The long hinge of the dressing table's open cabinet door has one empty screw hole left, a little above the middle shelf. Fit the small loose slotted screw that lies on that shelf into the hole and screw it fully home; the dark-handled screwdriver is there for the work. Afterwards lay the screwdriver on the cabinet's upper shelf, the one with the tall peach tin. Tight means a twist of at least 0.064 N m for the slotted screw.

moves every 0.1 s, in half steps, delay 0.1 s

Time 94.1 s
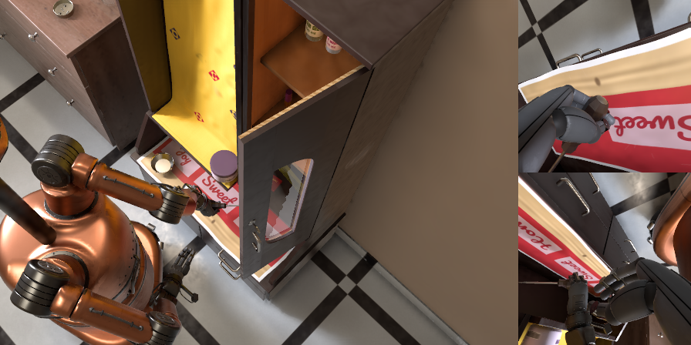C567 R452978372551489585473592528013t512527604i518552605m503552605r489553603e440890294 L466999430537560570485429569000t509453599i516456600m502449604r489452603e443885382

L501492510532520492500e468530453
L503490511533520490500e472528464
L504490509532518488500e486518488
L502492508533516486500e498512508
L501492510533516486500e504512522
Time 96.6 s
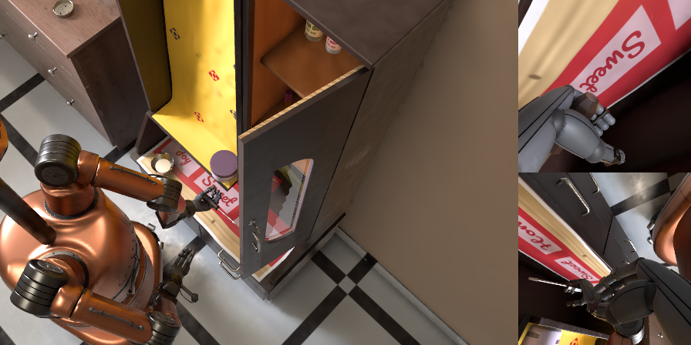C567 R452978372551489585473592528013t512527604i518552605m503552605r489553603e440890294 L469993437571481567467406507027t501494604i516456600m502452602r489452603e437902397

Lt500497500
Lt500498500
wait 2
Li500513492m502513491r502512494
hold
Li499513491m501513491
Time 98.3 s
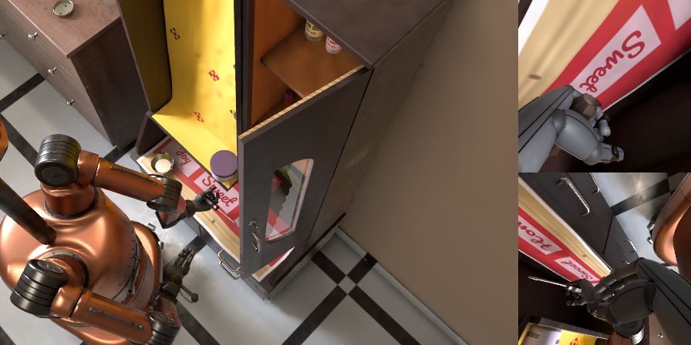C567 R452978372551489585473592528013t512527604i518552605m503552605r489553603e440890294 L469993437571481567467406507002t502491604i516475577m505477570r491465596e437902397

Li500500495m500498495r501508492
Li500500495m500498495
Li500500495m500499495
Li500499495m500498495
Li500499496m500498496
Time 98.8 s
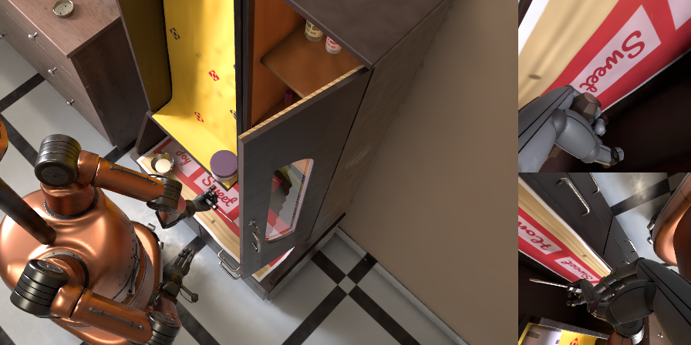C567 R452978372551489585473592528013t512527604i518552605m503552605r489553603e440890294 L469993437571481567467406507004t502491604i516475570m505475564r492472588e437902397

Li500499496m500497496
Li500498496m500497496
Li500498496
Li500498496m500497496
Li501498496m500497497
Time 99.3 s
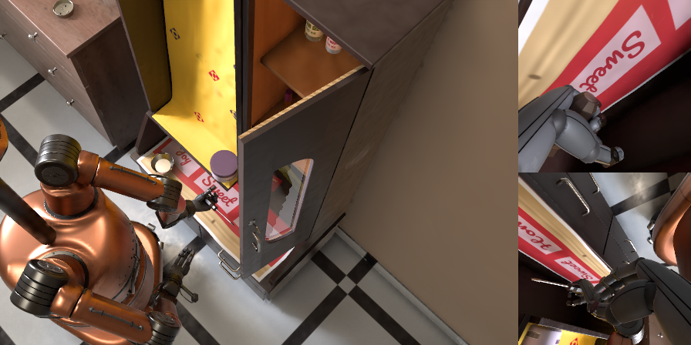C567 R452978372551489585473592528013t512527604i518552605m503552605r489553603e440890294 L469993437571481567467406507007t502491604i516472563m505471559r492472588e437902397

Li501498496m500497497
Li501498496m500497497
Li501498496r500501496
Li500498496m500497497r501505493
Li500498496
Li499498496m500497497
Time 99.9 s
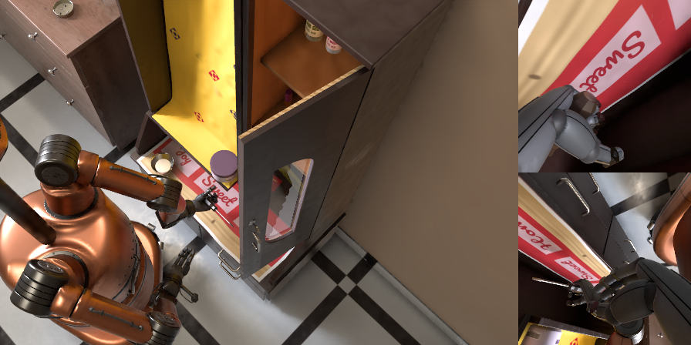C567 R452978372551489585473592528013t512527604i518552605m503552605r489553603e440890294 L469993437571481567467406507008t502491604i517470559m505470558r492473585e437902397

Li499497496
hold
hold
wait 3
Lt498493499i501498497r500502494
Lt500480499i502498496r500503493
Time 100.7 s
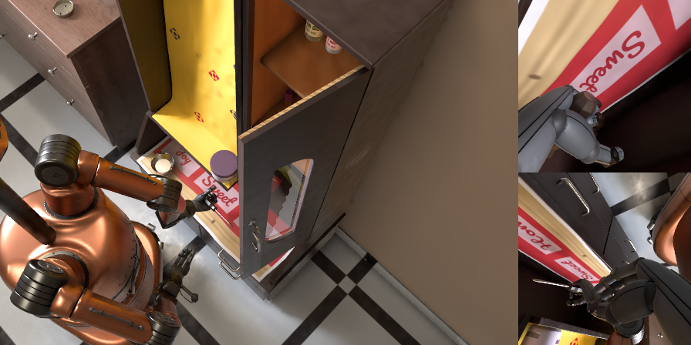C567 R452978372551489585473592528013t512527604i518552605m503552605r489553603e440890294 L469993437571481567467406507009t502491604i516469559m505470558r493476582e437902397

Lt503470497i503498496
Lt508466492
Lt511466485i501498496
Lt512469480i499498495m500497496r500501498
Lt511472478i497498495
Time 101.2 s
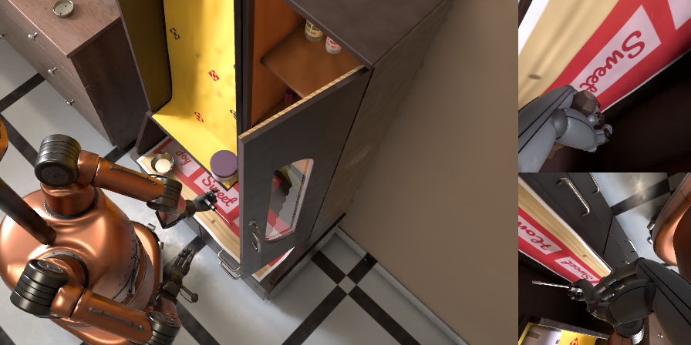C567 R452978372551489585473592528013t512527604i518552605m503552605r489553603e440890294 L469993437571481567467406507000t508456597i518469558m505469558r493478576e437902397

Lt510475477m499498494
Lt509477479i497498495m498499493
Lm498499492
Li497499494m498499492
hold
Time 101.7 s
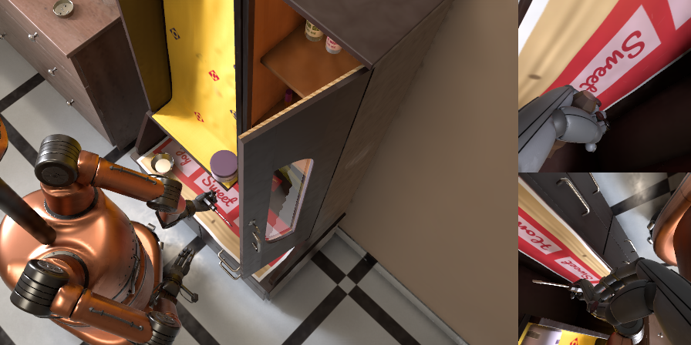C567 R452978372551489585473592528013t512527604i518552605m503552605r489553603e440890294 L469993437571481567467406507000t513447589i516468558m503470557r492478576e437902397

Lt511483484i501498495m501497496r500499496
Li502499494m503497496r501502492
Li503500493m504497497
Li501500492
Lm501497496r500501497
Lm498497496r500500498
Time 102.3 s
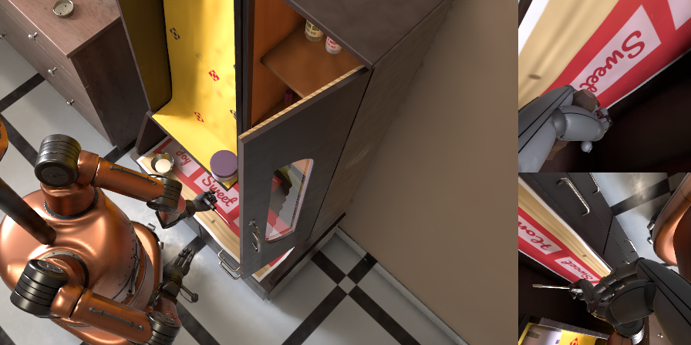C567 R452978372551489585473592528013t512527604i518552605m503552605r489553603e440890294 L469993437571481567467406507000t518447589i519467558m507470558r493479569e437902397

Lm496498495r500500498
hold
hold
hold
L471482473497500501500
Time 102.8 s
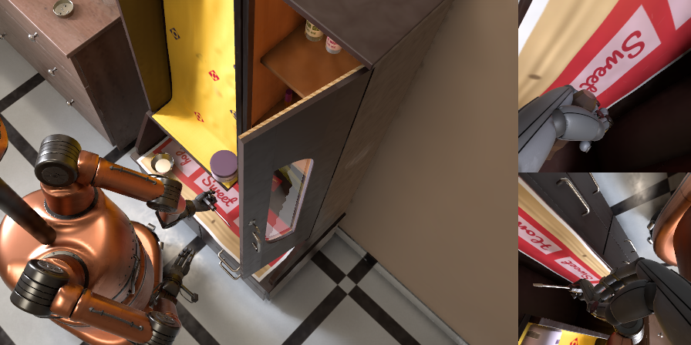C567 R452978372551489585473592528013t512527604i518552605m503552605r489553603e440890294 L469993437571481567467406507000t518447589i519467558m504470557r493478568e437902397

L446466448495498504500
L447460451489494512500e529446479
L460462469481490519500
L471464482475488521500
L478468490474486523500
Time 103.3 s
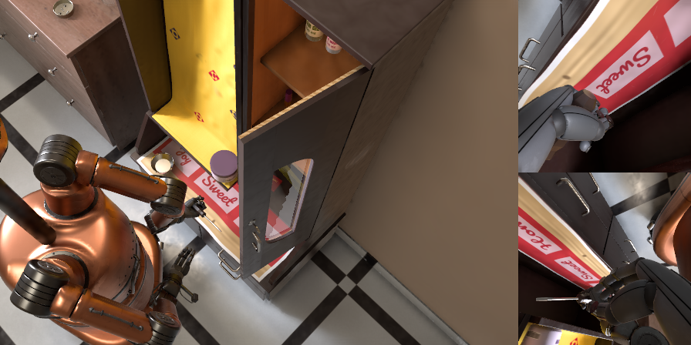C567 R452978372551489585473592528013t512527604i518552605m503552605r489553603e440890294 L459986428570493571475404514000t518447589i519467558m504470557r493478568e443891393

L480470494476486523500
L482472495476488523500
L481472497474488523500
L481472497474486523500
L481470497474486523500e510426549
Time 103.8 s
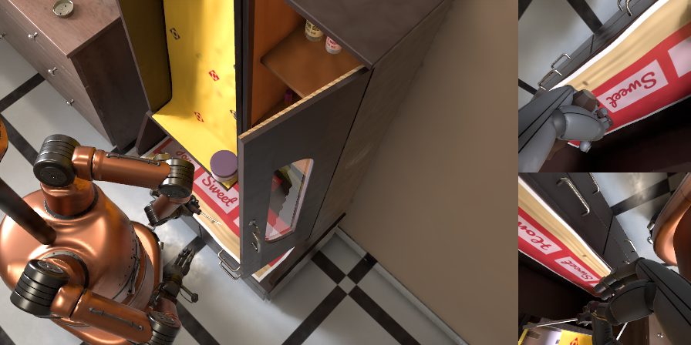C567 R452978372551489585473592528013t512527604i518552605m503552605r489553603e440890294 L452978426558527577494407537000t518447589i519467558m504470557r493478568e450867402

L484470496476488523500e505430555
L484472496475488525500e498434554
L483472498473488524500e495434547
L483472498474488523500e491438545
L483474498477488522500e489446542
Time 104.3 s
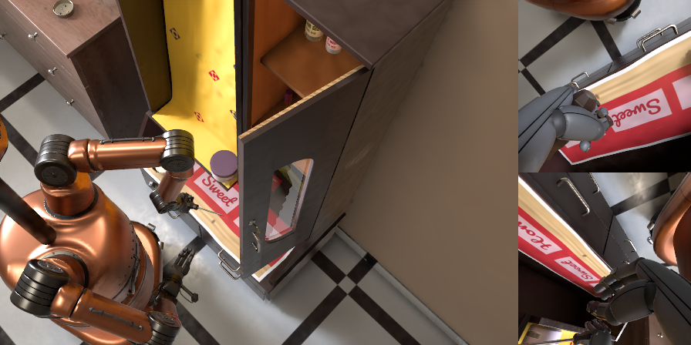C567 R452978372551489585473592528013t512527604i518552605m503552605r489553603e440890294 L447972425542553574507417555000t518447589i519467558m504470557r493478568e451853413

L489484499485492515500
hold
L500498500
hold
hold
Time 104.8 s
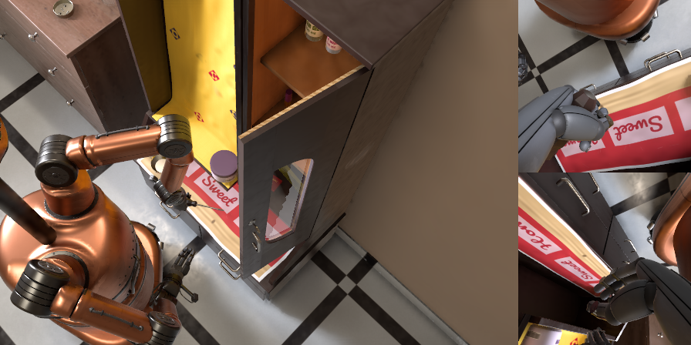C567 R452978372551489585473592528013t512527604i518552605m503552605r489553603e440890294 L444969424531565570512425565000t518447589i519467558m504470557r493478568e449845418

hold
R500496500 L500496500
R500482500e500484500 L500484500e500484504
R500466500e500466500 L500466500e500468504
R500454500e501454498 L500452500e499454502
R498450499e502452496 L500448500e498448499
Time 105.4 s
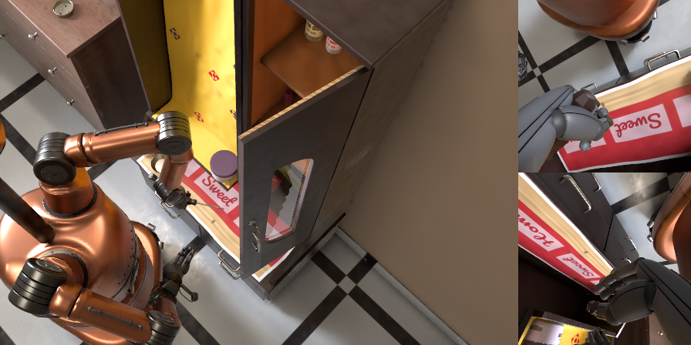C567 R452972372551489585473592528013t512527604i518552605m503552605r489553603e441884294 L445963424531564570512424564000t518447589i519467558m504470557r493478568e449839419

R500452500e502454496 L500452500e498452499
R500458500e500460500 L500460500e500460500
R500462500e499462502 L498462499e500462500
R500460500e500460500 L498460499e500460500
R498464499e499464502 L498464499e502466501
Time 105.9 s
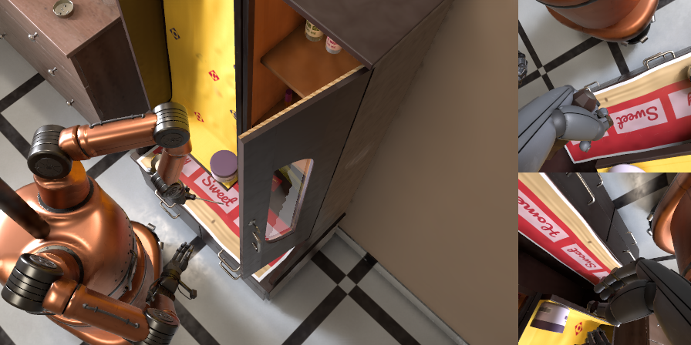C567 R452960372551489585473592528013t512527604i518552605m503552605r489553603e441872293 L445951424531564570512424564000t518447589i519467558m504470557r493478568e449827419

R498478499e495476504 L500478500e501480503
R499494502 Le501496503
hold
hold
hold
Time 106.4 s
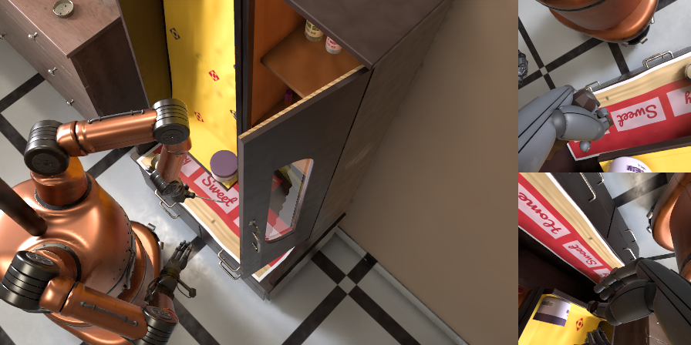C567 R452958372551489585473592528013t512527604i518552605m503552605r489553603e440870294 L445949424531564570512424564000t518447589i519467558m504470557r493478568e449825419

L501498498496496498500
L503502486490474490500
L506504472481452481500
L510504465476442478500
L513502464474440477500
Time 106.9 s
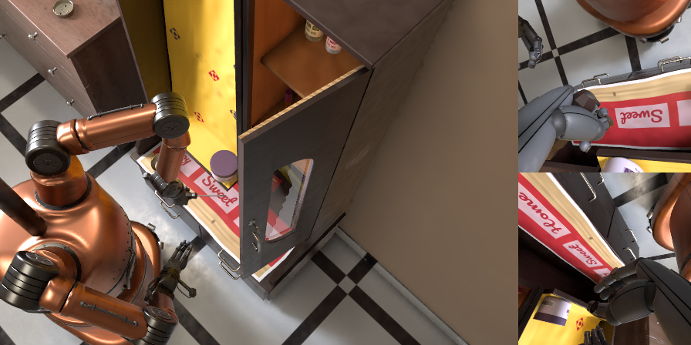C567 R452958372551489585473592528013t512527604i518552605m503552605r489553603e440869294 L445949420521569570489431571000t518447589i519467558m504470557r493478568e448826424

L515502463471440478500e478532566
L515500463470442479500e475534568
L517496464468444478500
L520494463467444480500
L523492462465444481500
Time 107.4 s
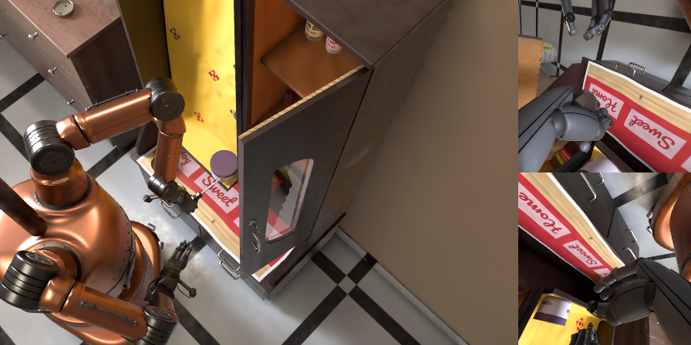C567 R452958372551489585473592528013t512527604i518552605m503552605r489553603e440869294 L449950409500584554438457566000t518447589i519467558m504470557r493478568e443834441

L527490462465444481500e467542553
L528486465463446480500
L530484466462446482500
L531480467459448483500
L532476470459448483500e459550539
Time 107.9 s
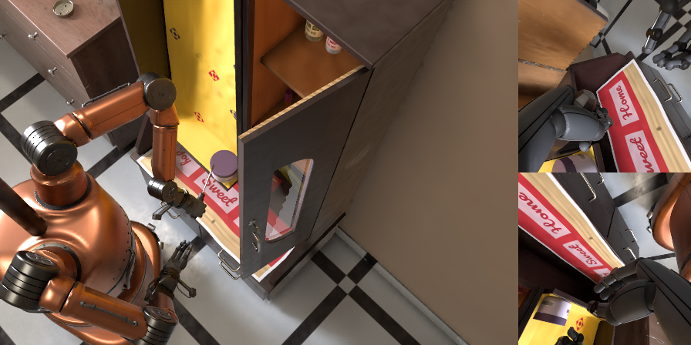C567 R452958372551489585473592528013t512527604i518552605m503552605r489553603e440869294 L457947398495598521407488534000t518447589i519467558m504470557r493478568e434844453

L533472472457448484500e453556536
L535470473457450484500e454556530
L537468477457452484500
L537466481454452484500
L538462484452452483500
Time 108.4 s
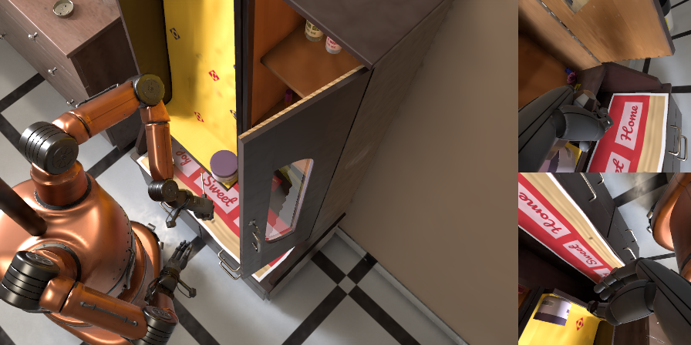C567 R452958372551489585473592528013t512527604i518552605m503552605r489553603e440869294 L467939390508598481401506488000t518447589i519467558m504470557r493478568e423858462

L539458487452454483500e449562511
L537456490452456483500e447564506
L537454495450456482500e448564499
L536452497448458483500e451562494
L536450501448460483500e452560488
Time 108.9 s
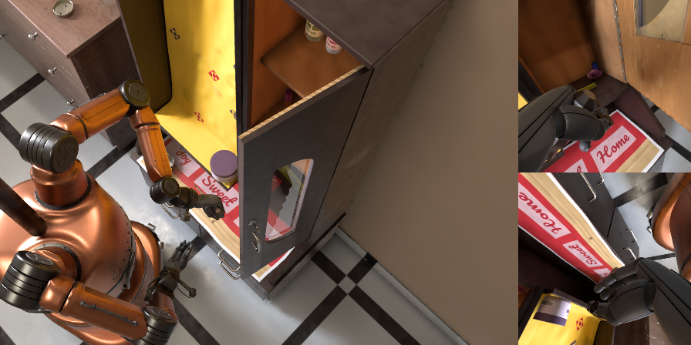C567 R452958372551489585473592528013t512527604i518552605m503552605r489553603e440869294 L478927386537578449417503445000t518447589i519467558m504470557r493478568e410874464

L535448507448460483500e464546487
L533446511447462481500e484520491
L532446513445464480500e501502498
L530444516444464481500e507496499
L527444521442466480500e501502498
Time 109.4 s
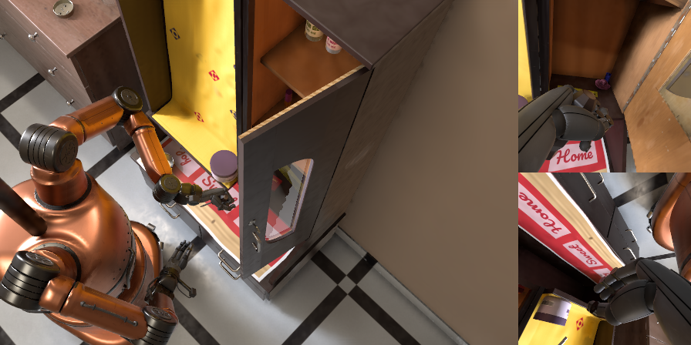C567 R452958372551489585473592528013t512527604i518552605m503552605r489553603e440869294 L489910388570535438442477422000t518447589i519467558m504470557r493478568e404882462

L525442525442468478500e498502499
L521444529442470478500e502496501
L520442531442470478500e506494501
L518442535443472476500e501500498
L514444537441474475500e502498501
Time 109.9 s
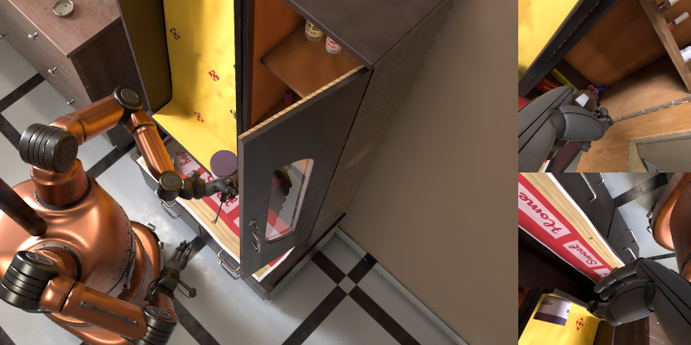C567 R452958372551489585473592528013t512527604i518552605m503552605r489553603e440869294 L495894396587493451455448427000t518447589i519467558m504470557r493478568e404882463

L510446540441476475500e499500502
L508444540443478471500e504496502
L510436544446478464500e512490499
L516424543456478456500e525486495
L525412538474476447500e539490482
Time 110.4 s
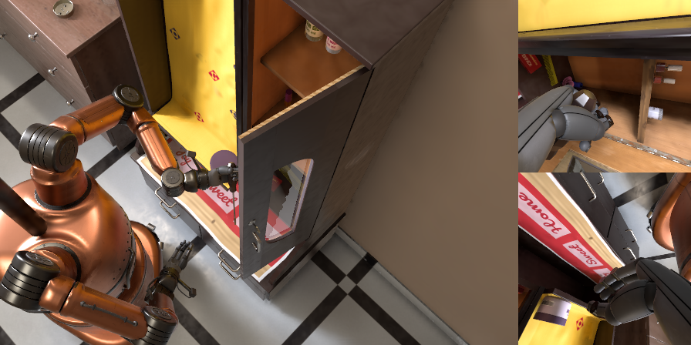C567 R452957372551489585473592528013t512527604i518552605m503552605r489553603e440869294 L499877408585450485450429450000t518447589i519467558m504470557r493478568e405881463

L534402534489474440500e548498469
L538396530500472436500
L539396528506470438500
L539396528508470438500
L539398528509472441500
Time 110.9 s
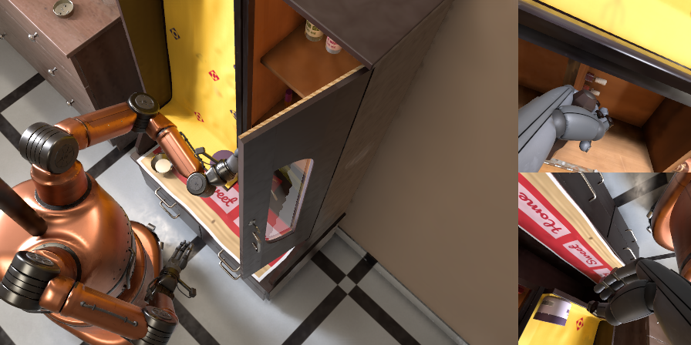C567 R452958372551489585473592528013t512527604i518552605m503552605r489553603e440869294 L507849418546412505431461439000t518447589i519467558m504470557r493478568e418878455

L533410522510476448500
L526428519507480458500
L519446515503486470500
L513462509501490480500
L506480506501494489500
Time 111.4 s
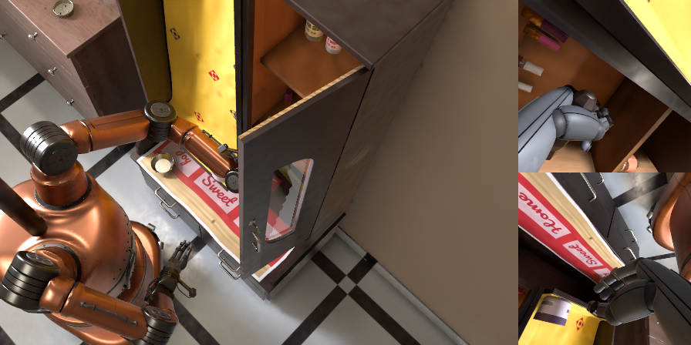C567 R452958372551489585473592528013t512527604i518552605m503552605r489553603e440869294 L514829423507400504435492425000t518447589i519467558m504470557r493478568e433869443

hold
hold
L500498500
R501496498499500497500
R509476500494498486500
R520456501487498473500
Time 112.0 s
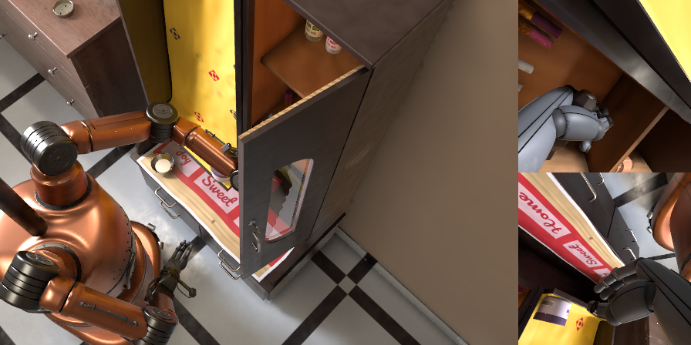C567 R452957372551489585475593527013t512527604i518552605m503552605r489553603e441868293 L514828424504400504436494424000t518447589i519467558m504470557r493478568e435868441

R524446502484498466500
R523444503484498466500
R523444503484498466500
R524444502485498465500
R524444502485498465500
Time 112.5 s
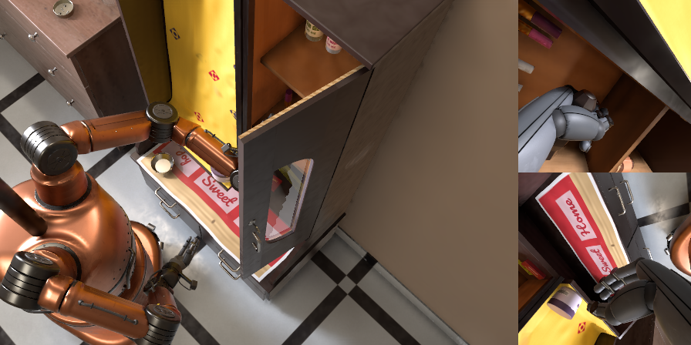C567 R458944372546487588500599514013t512527604i518552605m503552605r489553603e445858294 L514828424504400504436494424000t518447589i519467558m504470557r493478568e435868441

R523444503485500465500
R523444503485500465500
R524444502484498466500
R524444502486498467500
R523444503487498466500
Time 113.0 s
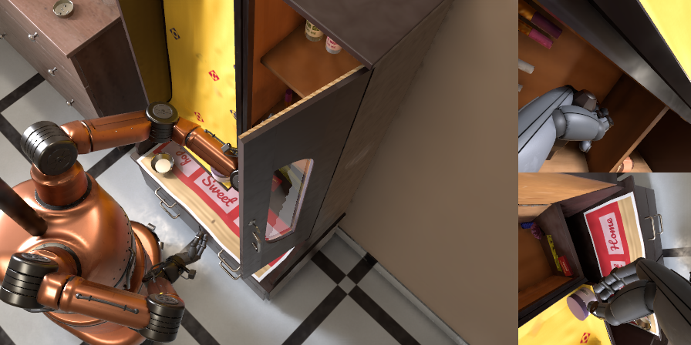C567 R465928373539487591535594498013t512527604i518552605m503552605r489553603e449843299 L514828424504400504436494424000t518447589i519467558m504470557r493478568e435868441

R523446503485498465500
R524444502485498465500
R523444503486498467500
R523444503486498467500
R524444502485498465500
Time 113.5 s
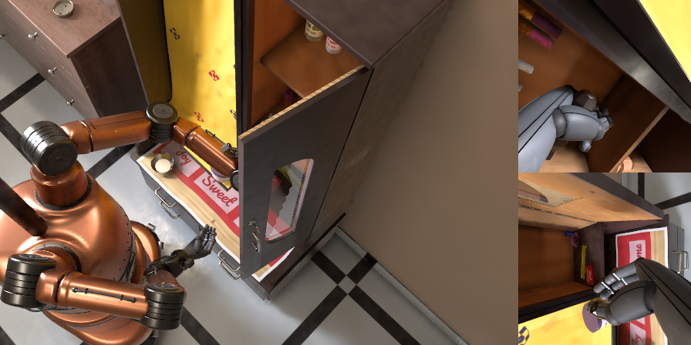C567 R471914374534488593560579488013t512527604i518552605m503552605r489553603e450833303 L514828424504400504436494424000t518447589i519467558m504470557r493478568e435868441

R524444502485500465500
R528436504487500466500
R534428505486498467500
R541420504489498474500
R546416504492500482500
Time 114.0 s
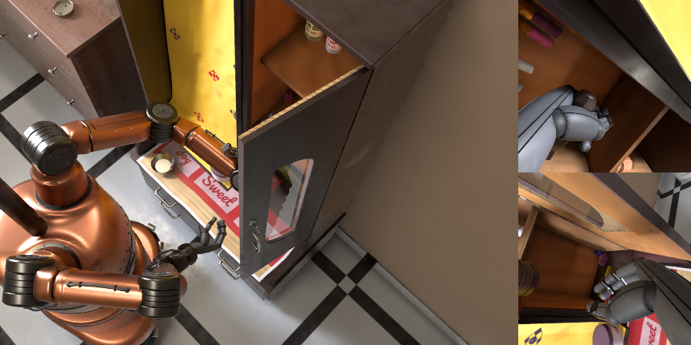C567 R479898374529491595582554480013t512527604i518552605m503552605r489553603e449821308 L514828424504400504436494424000t518447589i519467558m504470557r493478568e435868441

R544424503496500491500
R537438504
R529456502
R520470501
R509484500
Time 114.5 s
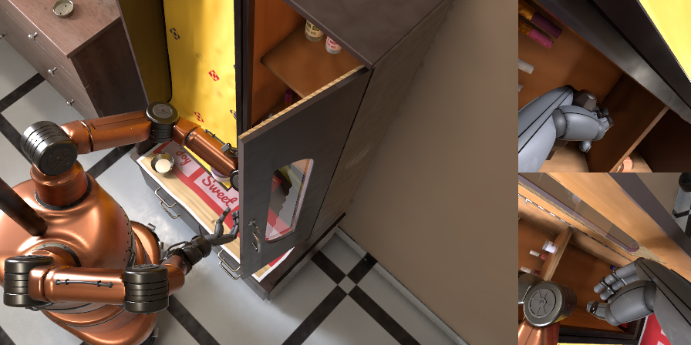C567 R490880375528493596586546478013t512527604i518552605m503552605r489553603e444804307 L514828424504400504436494424000t518447589i519467558m504470557r493478568e435868441

R502494501
hold
hold
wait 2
L507498499488502509500
L515498497478502520500
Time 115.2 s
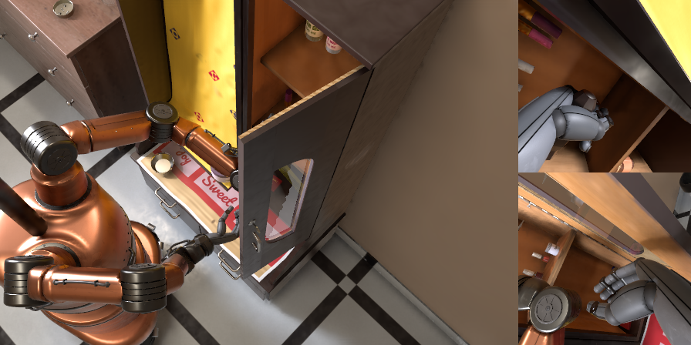C567 R491878375528493596586546478013t512527604i518552605m503552605r489553603e444804307 L514828424505400505436493424000t518447589i519467558m504470557r493478568e435868441

L518498496473502524500
L518500496472502523500
R500498500 L517502498472502523500
L516502500473500524500
L514502503475500525500
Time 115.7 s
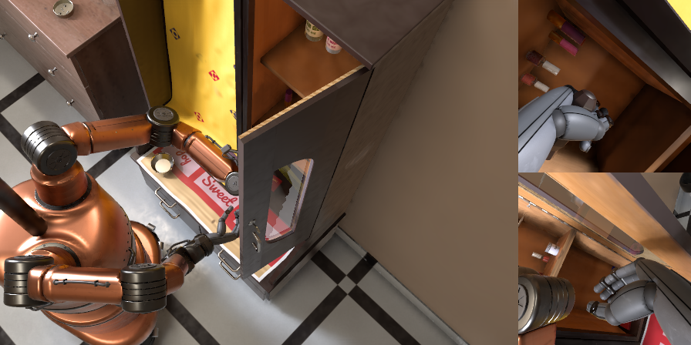C567 R491878375528493596586546478013t512527604i518552605m503552605r489553603e444804307 L519828424525407527439464430000t518447589i519467558m504470557r493478568e436869438

L512504502473500524500
L512504502472500526500
L511504501475500525500
L509504500480500521500
L506504501483500516500
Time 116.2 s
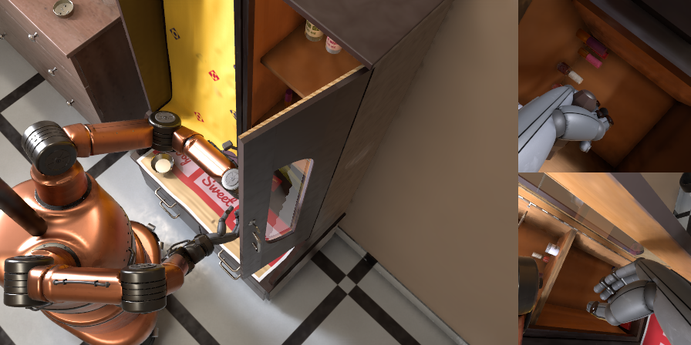C567 R491878375528493596586546478013t512527604i518552605m503552605r489553603e444804307 L524830425545424547451435442000t518447589i519467558m504470557r493478568e439868434

L504502500487500511500
L504500500492500507500
hold
L499498502499500502500
hold
